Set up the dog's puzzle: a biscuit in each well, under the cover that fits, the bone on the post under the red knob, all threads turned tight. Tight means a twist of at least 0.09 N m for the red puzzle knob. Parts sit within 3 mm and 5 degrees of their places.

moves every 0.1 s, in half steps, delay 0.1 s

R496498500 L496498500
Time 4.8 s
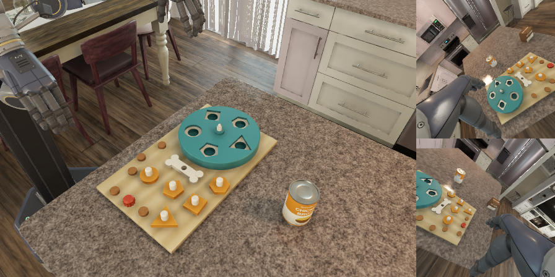C545 R417609383500600500573500432096t515488623i521606624m504606625r487607622l472604602e374625425 L480592448500600500427500569096t515512623i521394624m504394625r487393622l472396602e447589526

B503500494
R497500499 B512501479
B521502462
B526503453
B524503456
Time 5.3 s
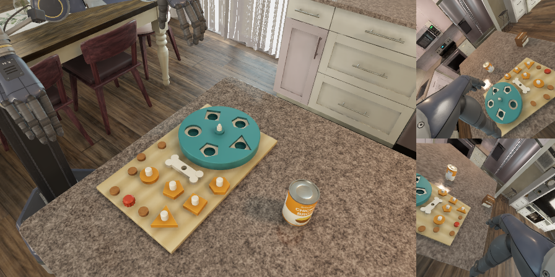C545 R414609372500600500567500426096t515488623i521606624m504606625r487607622l472604602e375625419 L482592433500600500433500574096t515512623i521394624m504394625r487393622l472396602e455589516

B517502469
B507500488
hold
hold
R497498503
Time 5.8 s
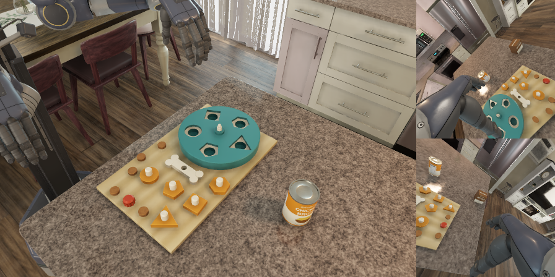C545 R411609362500600500561500421096t515488623i521606624m504606625r487607622l472604602e376625411 L484592418500600500439500579096t515512623i521394624m504394625r487393622l472396602e464589500

hold
L504504489
hold
hold
hold
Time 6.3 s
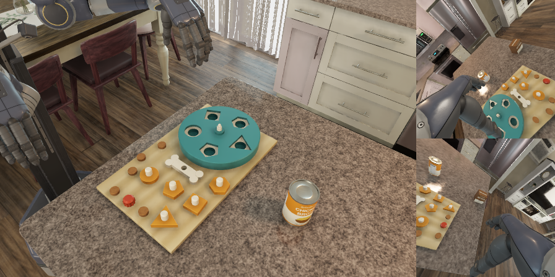C545 R412609361499600500561501421096t515488623i521606624m504606625r487607622l472604602e376625411 L485592417500600500439500579096t515512623i521394624m504394625r487393622l472396602e464589499

hold
hold
Li499500500m500508500r500503501
Li497500500m500530494r500525500l501510505
Li495500500m501553474r501555484l504540505
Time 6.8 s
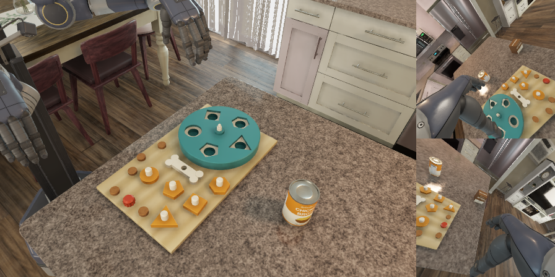C545 R412609362500600500562500421096t515488623i521606624m504606625r487607622l472604602e376625411 L485592417500600500439500579096t515512623i521394624m504398625r488395622l472396602e464589499

Li495500500m502552453r502560458l507562484
Lm502531457r502539446l506553457
Lm501510474l503526456
Ll500503472
Lr500500495l500500492
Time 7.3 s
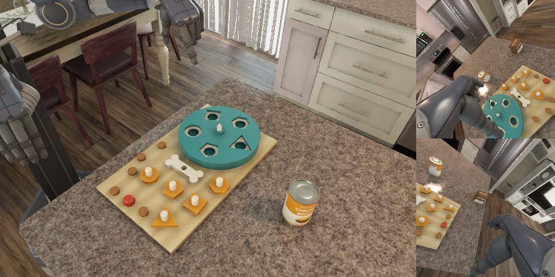C545 R412609362500600500561500421096t515488623i521606624m504606625r487607622l472604602e376625411 L484592417500600500439500579072t515512623i515395624m506456576r490460569l479462566e464589499

Ll501500498
L494500499t500495502i500510502l501500498
R490500498499500498500 L489506499t500488502i500517502
R485502494496498495500e497506513 L482516497498498501500t500489501i500516501
R481504492492496491500e494510525 L471530493494492502500t500488500i500511500
R479504493488494489500e491516530 L461542490491484505500t500491500i500511500
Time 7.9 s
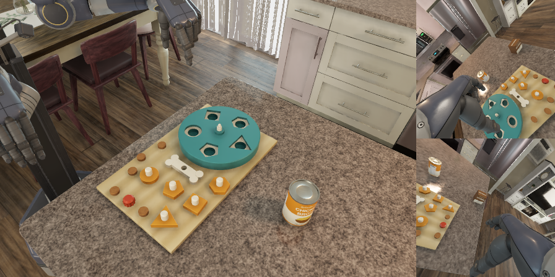C545 R411609361501600499562498421096t515488623i521606624m504606625r487607622l472604602e376626412 L483594417499600500438500579054t515502625i515410626m506456575r490460566l479461560e464590500

R474506490483492485500e484526528 L453552489487478506500t500489500i500512500
R469508487481490479500e475540520 L447558486483476508500t500488500i500511500
R467508485480490478500 L445562483482474509500t500490500i500505500
R467508485478490479500 L445564483482472509500t500490500i500505500
R466510486478490479500 L447566486482472509500t500491500i500504500
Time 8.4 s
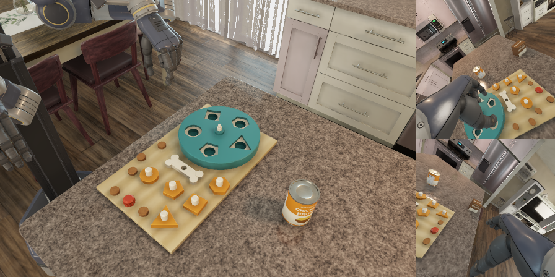C545 R405611358518597484566476429096t515488623i521606624m504606625r487607622l472604602e370635418 L470609413494599486423505564031t515486625i515425626m506456575r490460566l479461560e462603502

R466510486480490478500 L450570489482472509500t500496499i500509498m500500499l500500499e481560502
R469512487480490478500 L456574489483472508500t500499500i500502500e478562502
R469514487480490478500e425564493 L461576490483472508500t500495499i500506499e471568503
R472516487481490479500e414564492 L467578494482472509500t501486497i502512497m500500497r500500498l501499498e461574506
R473516489482492481500e411556497 L471580495482472509500t500496500i500503500m500500501r501500500l501500500e452578510
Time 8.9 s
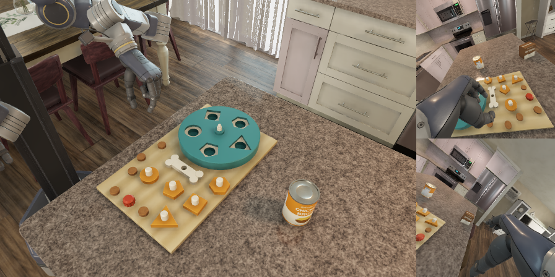C545 R397614353540586468564449443096t515488623i521606624m504606625r487607622l472604602e354651418 L458629408493594467409507540021t515479624i515430625m506457574r490460566l478461559e456621503

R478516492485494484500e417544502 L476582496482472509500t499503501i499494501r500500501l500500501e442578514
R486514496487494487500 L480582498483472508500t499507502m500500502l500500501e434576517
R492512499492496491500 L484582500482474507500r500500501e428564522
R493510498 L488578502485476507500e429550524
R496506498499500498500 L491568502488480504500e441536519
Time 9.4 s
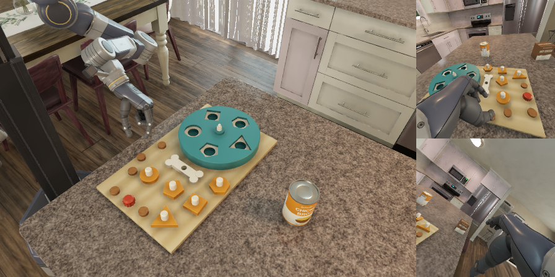C545 R393618351553575460559433455096t515488623i521606624m504606625r487607622l472604602e333662418 L452652407496586449401503514019t515477625i515429625m506457574r490460566l479461560e439642507

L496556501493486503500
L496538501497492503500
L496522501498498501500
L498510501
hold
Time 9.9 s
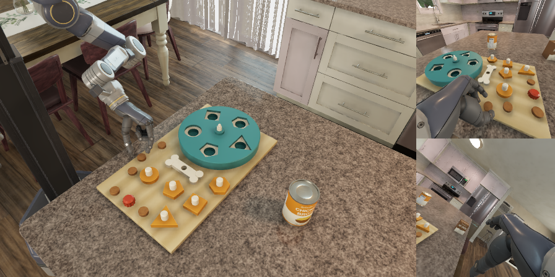C545 R393619350553574459559433455096t515488623i521606624m504606625r487607622l472604602e331663418 L451666406499582443400500502020t515477625i515429625m506457574r490460566l479461559e429647511

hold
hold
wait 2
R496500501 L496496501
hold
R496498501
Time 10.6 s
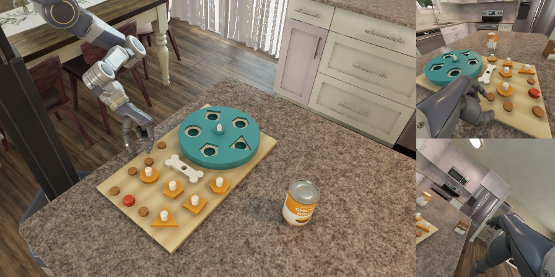C545 R393619350553574459559433455096t515488623i521606624m504606625r487607622l472604602e331663418 L451666406498582443400500502020t515477625i515429625m506457574r490460566l479461559e429647512

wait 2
L502500499500496500500
L503498497500492500500
L503498495500488500500
L505496493499482498500
L508496491499476498500
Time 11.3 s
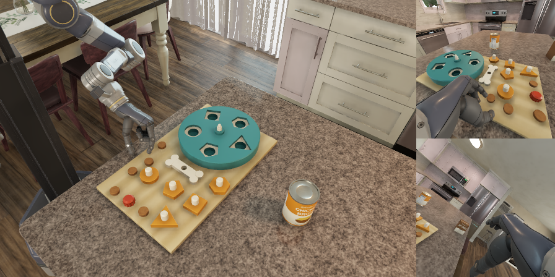C545 R393618350553574459559433455096t515488623i521606624m504606625r487607622l472604602e331663418 L452666406501582443400500497020t515477625i515429625m506457574r490460566l479461559e428649508

L511496488500472500500
L511498488502470499500
L510500490502472499500
L507500492499476498500
L503502495499480498500
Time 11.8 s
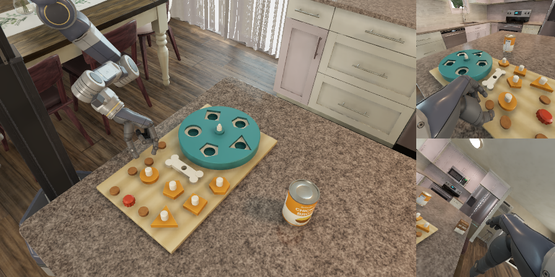C545 R393619350553574459559433455096t515488623i521606624m504606625r487607622l472604602e331663418 L456665403516582445404500471020t515477625i515429625m506457574r490460566l479461559e423657494

L503504497500488500500
L500504497500494500500
L500502500
L498500501
hold
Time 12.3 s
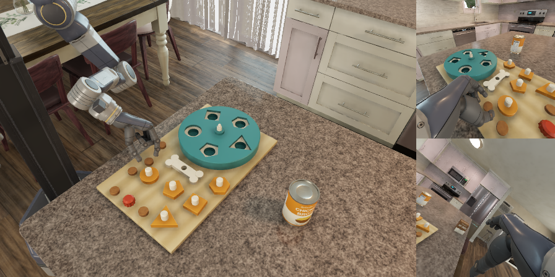C545 R393619350553574459559433455096t515488623i521606624m504606625r487607622l472604602e331663418 L457666402522582447408500461020t515477625i515429625m506457574r490460566l479461559e422659489

L497498500500500500500
hold
hold
L498506501e502498506
L497514503e499498508
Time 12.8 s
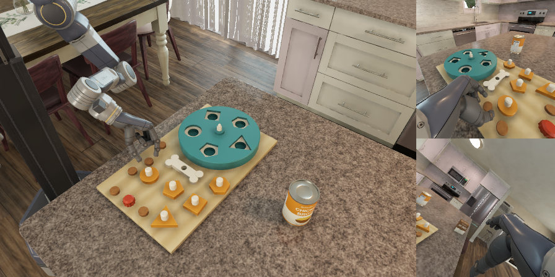C545 R393619350553574459559433455096t515488623i521606624m504606625r487607622l472604602e331663418 L457666401522582447408500461020t515477625i515429625m506457574r490460566l479461559e422659488

L497518503
L498518501
L498514501
L498508501
hold
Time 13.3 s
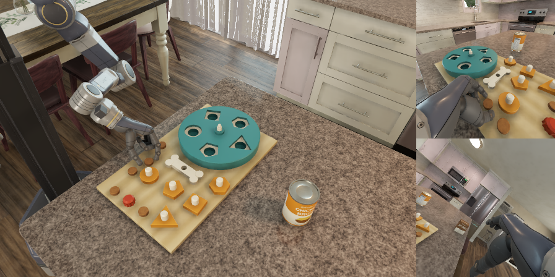C545 R393619350553574459559433455096t515488623i521606624m504606625r487607622l472604602e330663418 L457671402522582447408500461020t515477625i515429625m506457574r490460566l479461559e421659491

hold
hold
Lt499493499i500504500
Lt499493500
Li500504500
L498502501t499495500i500505500
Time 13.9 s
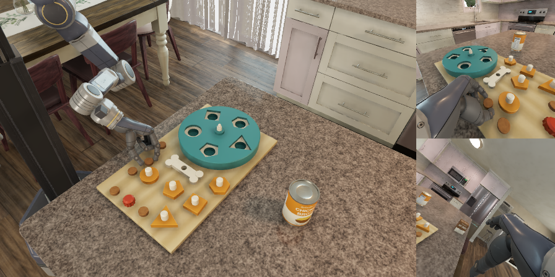C545 R393619350553574459559433455096t515488623i521606624m504606625r487607622l472604602e330663418 L457671402522582447408500461014t516473625i515432625m506457574r490460566l479461559e421659491

Lt499495499
Lt499498499i500501500
L500498500t499494498i500504498m500500499r500500499
L500490500t499490497i501508497m500500497r500500497l500500497
L501476502t500490497i501509497l501500497
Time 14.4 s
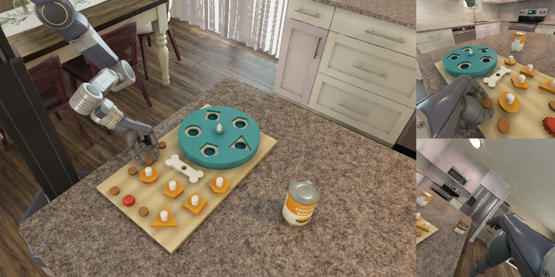C545 R393619350553574459559433455096t515488623i521606624m504606625r487607622l472604602e330663418 L457671402522582447408500461011t516471624i515433625m506457574r490460566l479461559e421659491

L503464507t501494499i501506499m500500497r500500497
L520454522t501496499i501504499m500500497r500500497l501499498
L543450537m500500497r500500497l500500498e522486518
L563462552i500504499m500500497l500500498e516484539
L577478564r500499498l500499498e501486553
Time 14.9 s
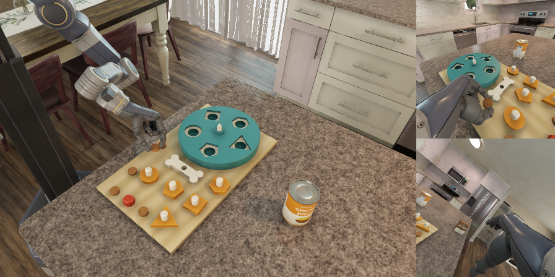C545 R393618350553574459559433455096t515488623i521606624m504606625r487607622l472604602e330663418 L464660407522582447408500461011t516471624i516434625m506457569r490460561l479460555e424657491

L581490569e492486557
L577498567e490486554
L566504557e488488543
L552508545e489492532
L534512529e491496520
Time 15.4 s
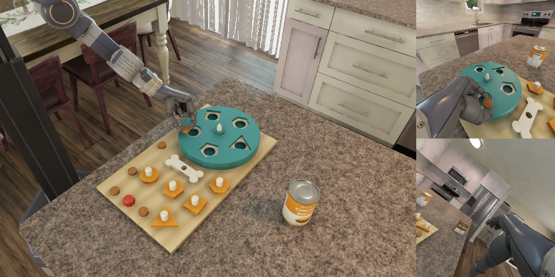C545 R393618350553574459559433455096t515488623i521606624m504606625r487607622l472604602e330663418 L485659424522582447408500461011t516471624i515433625m506457567r491459560l479459554e423654506

L517514517e490500510
L505512506e490502503
L498510501e492502499
Le497502500
hold
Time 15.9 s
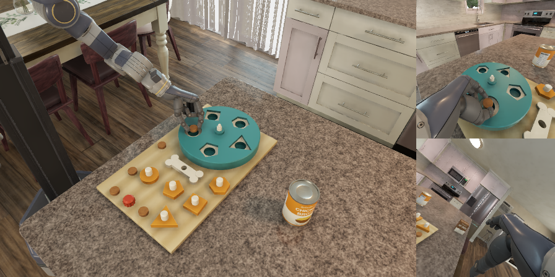C545 R393619350553574459559433455096t515488623i521606624m504606625r487607622l472604602e330663418 L489663428522582447408500461011t516471624i515433625m506457567r491459560l479459554e420653509

hold
hold
L496498498
L496498495
L496498495
hold
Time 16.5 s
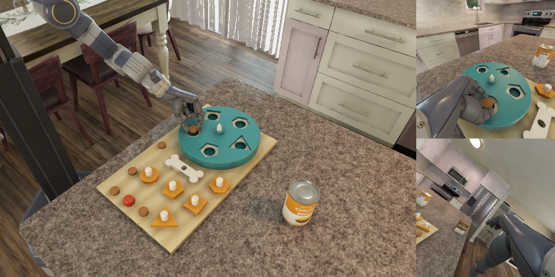C545 R393618350553574459559433455096t515488623i521606624m504606625r487607622l472604602e331663418 L489663427522582447408500461011t516471624i515433625m506457567r491459560l479459554e420654508

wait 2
Lt500498500i500502500
Lt501500500i500501500
Lt500502500i500499500
Lt500503500i500497500
L498492501t500503500
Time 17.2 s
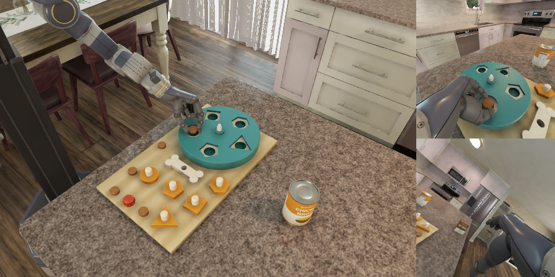C545 R393619350553574459559433455096t515488623i521606624m504606625r487607622l472604602e331663418 L489663427522582447408500461013t516473624i515432625m506457567r491459560l479459554e420654508

L496486501t500504500m500500501r500500501l500500501
L489478499m500500504r500500502l500501502
L478474492t499502500i500499500m500500505r500502503l500502503
L453480484t499501500m500500505r500502503l500502503e503504487
L430492477m500500502r500501503l501501503e489512483
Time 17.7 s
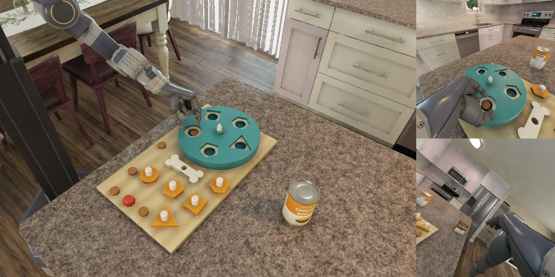C545 R393618350553574459559433455096t515488623i521606624m504606625r487607622l472604602e331663418 L486658426522582447408500461019t516477624i515429625m506457571r491460562l479461556e422653507

L419506473t500501500m500500502l500500502e477518480
L421518471e471518483
L438528478r499499501l500500501e474512493
L457532485r499499501l500500501e483506504
L477528493r500499501e498498510
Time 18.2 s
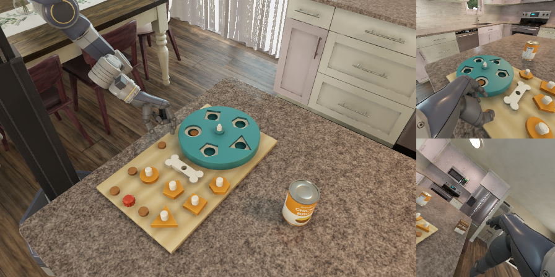C545 R393619350553574459559433455096t515488623i521606624m504606625r487607622l472604602e330663418 L467663419523582447408501461020t515478624i515429625m506457574r490460565l479461559e416657504

L492522499r500500501e508492514
L497512503e508494509
Le503498503
hold
hold
L497504500e508494504
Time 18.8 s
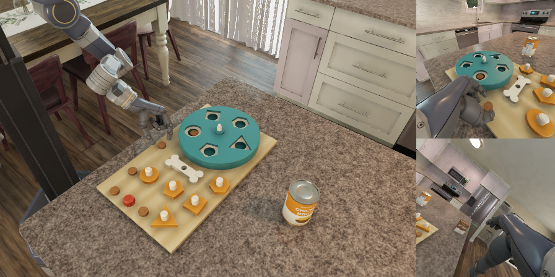C545 R393618350553574459559433455096t515488623i521606624m504606625r487607622l472604602e331663418 L465667418522582447408500461020t515478624i515429625m506457574r490460566l478461559e417656506

L497512500e515490509
L497518500e516488510
L498518501e514488512
L498512501e508492507
L498506501e503498503
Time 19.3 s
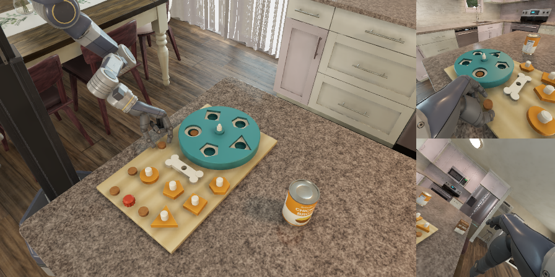C545 R393618350553574459559433455096t515488623i521606624m504606625r487607622l472604602e331663418 L465670418522582447408500461020t515478624i515429625m506457574r490460566l478461559e420654509

L497502500
hold
Lt499500500
hold
Lt499496500i500503500
Li500504500
Lt500495500i500504500
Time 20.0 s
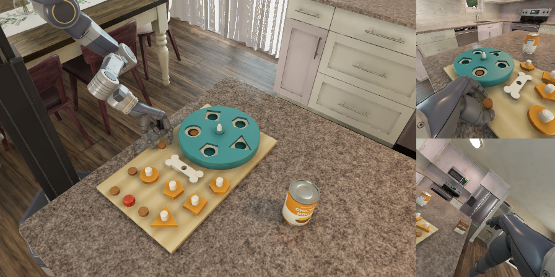C545 R393618350553574459559433455096t515488623i521606624m504606625r487607622l472604602e331663418 L465671418522582447408500461018t516476624i515430625m506457574r490460566l478461559e420653509

Lt499495500i500504500
Li500504500
L498502501t499496500i500504500
L498500501t499498500i500501500
L498496501t499494498i500505498m500499499r500500499
R498500501 L500490500t499490497i501509497m500500497r500500497l501499498
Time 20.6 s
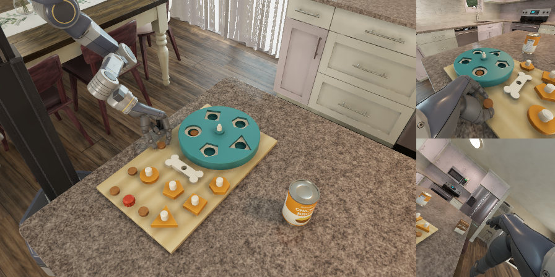C545 R393618350553574459559433455096t515488623i521606624m504606625r487607622l472604602e331663418 L465671418522582447408500461012t516473625i515434626m506457574r490460566l478461559e420653509

L500478500t500492498i501508498
L501466504t501496499i501504499m500500497r500500497l501499497
L514454514500496500500m500500497r500500497
L533446525500490500500m500500497l500500498
L555454540500488500500m500500497r500499498l500500498e515490503
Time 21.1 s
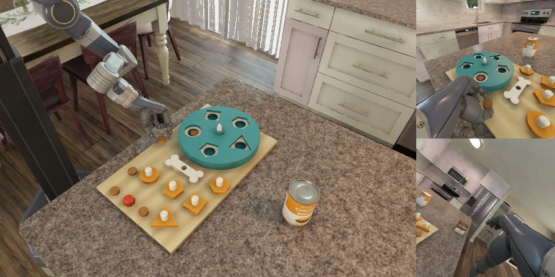C545 R393619350553574459559433455096t515488623i521606624m504606625r487607622l472604602e331663418 L467664419523582448408500460011t515472624i516435625m507456570r490460562l479460556e421654507

L573470552499488498500e515482522
L580486559499488498500e507484528
L582498560500488500500e503486526
L580504559500488500500e502484524
L577508554499488498500t501495499r500499499e503486520
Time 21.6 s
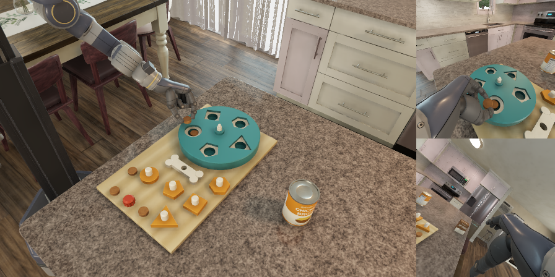C545 R393619350553574459559433455096t515488623i521606624m504606625r487607622l472604602e331663418 L487657433529582450413500450011t515472624i516435625m507456567r490459560l479460554e423651511

L563510547500490497500t501493499i500505499m500499499l500499499e503490513
L549512538502492499500t501492498i500507499m500499498r500499498l500499498e502494509
L530514525t501494499i500505499e498496504
L516514513t501496499i501504499e494500502
L504512505m500500501e494504499
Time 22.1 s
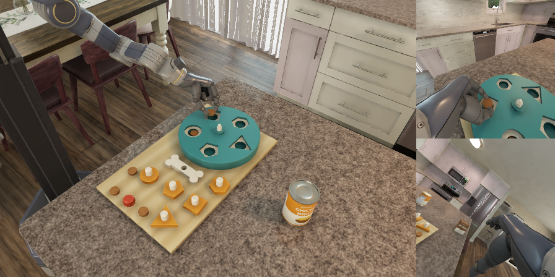C545 R393619350553574459559433455096t515488623i521606624m504606625r487607622l472604602e330663418 L504661445533582453418500443011t516471624i515434625m507455565r490458558l478459553e424648515

L498508501r500500501l500500501e496504498
L497504500e499502498
L497500500500498500500
hold
hold
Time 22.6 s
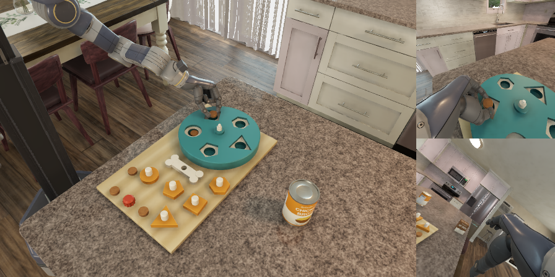C545 R393619350553574459559433455096t515488623i521606624m504606625r487607622l472604602e330663418 L505663445533582453418500443012t516471624i515434625m507456566r490458559l478459553e423649515

hold
hold
L494498499
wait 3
Lt500498500i500502500
Lt500499500i500501500
Lt500502500i500499500
L497496500t500503500i500497500
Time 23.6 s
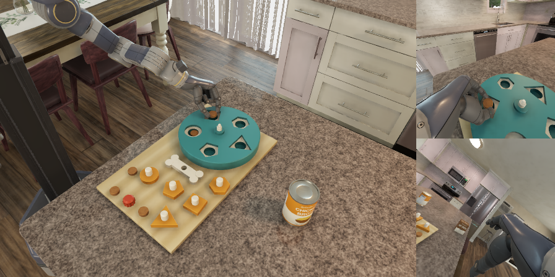C545 R393619350553574459559433455096t515488623i521606624m504606625r487607622l472604602e330663418 L504663445533582453418500442012t516472625i515433625m507456566r490458559l478459554e423649515

L497490500t500504500i500496500
L496484498t500504500m500500501r500500501l500500501
L488480492m500501504r500501503l500500502
L476476483m500501505r500502503
L458478464m500500505r500502503e513502484
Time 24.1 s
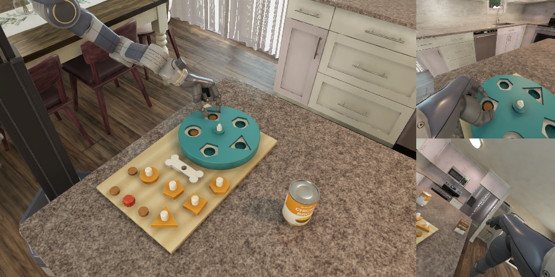C545 R393619350553574459559433455096t515488623i521606624m504606625r487607622l472604602e330663418 L503661444533582453418500443019t516477625i515429625m507456567r490459560l478459554e424649514

L439486446m500500504r500501503l500500502e514506473
L427494435e514512463
L421498430r500499503l501501503e515516455
L421502430t499501500m500500501l501502503e515516449
L422506432e516514443
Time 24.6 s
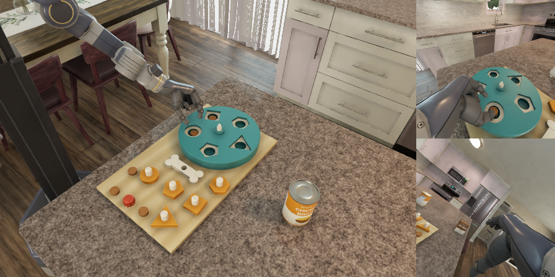C545 R393619350553574459559433455096t515488623i521606624m504606625r487607622l472604602e330663418 L487658430533582453418500442019t516477624i515429625m507457573r490460565l478459557e428651505

L421508430e515512436
L421508430e515512432
L421510430e514508428
L422510432500502500500e511506424
L426512434e505504424
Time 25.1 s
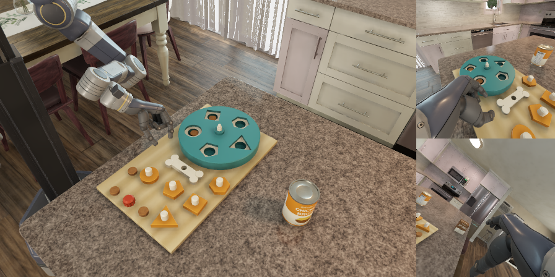C545 R393619350553574459559433455096t515488623i521606624m504606625r487607622l472604602e330663418 L466660410533582453418500442020t515478624i515429625m507457574r490460566l479461560e432654487

L429516437e500500426
L439516446e487504439
L452516459e472512456
L470516475e476512476
L486514488
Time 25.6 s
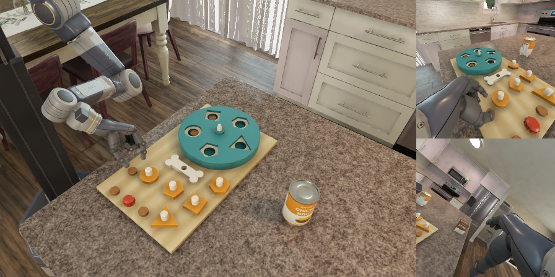C545 R393619350553574459559433455096t515488623i521606624m504606625r487607622l472604602e330663418 L448664394533582453418500443020t515478624i515429625m507457574r490459566l479461560e429656469

L492508496
hold
L498498501
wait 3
L501498502
hold
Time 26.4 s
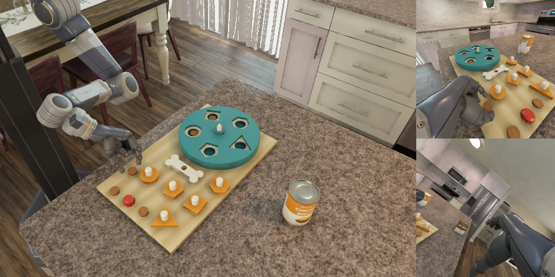C545 R393619350553574459559433455096t515488623i521606624m504606625r487607622l472604602e330663418 L446666393533582453418500443020t515478624i515429625m507457574r490459566l479461560e428657468

L500500503
hold
hold
L498498501
L498502501
L498510501
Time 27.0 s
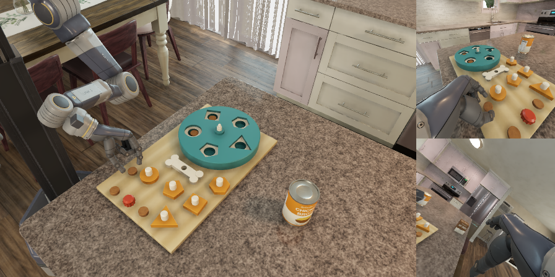C545 R393619350553574459559433455096t515488623i521606624m504606625r487607622l472604602e330663418 L447667393533582453418500443020t515478624i515429625m507457574r490459566l479461560e428657469

L498516501
L498518501
L498516501
L498510501
L498506501
